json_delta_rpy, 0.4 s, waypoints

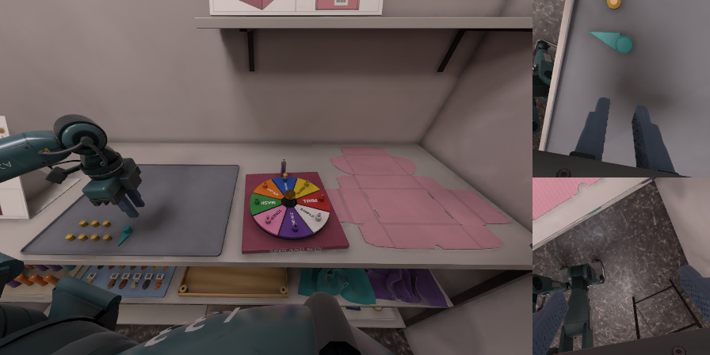R 352 -398 1052, 0 0 -100, 0 -100 0, 110. L 311 433 942, 1 0 -100, 94 35 1, 24. Base. Head 16 40. Camera 111 23 1300, 74 21 -64, 27 -96 0

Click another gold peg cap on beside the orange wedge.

{"right": {"position": {"x": 0.1, "y": 0.0, "z": -0.2}, "rotation": {"roll": -0.1, "pitch": 0.0, "yaw": 0.0}}, "left": {"position": {"x": -61.8, "y": 79.8, "z": -32.0}, "rotation": {"roll": 0.2, "pitch": 0.2, "yaw": 0.1}}, "base": {"forward": -0.1, "left": 0.1, "turn_left": 0.0}}
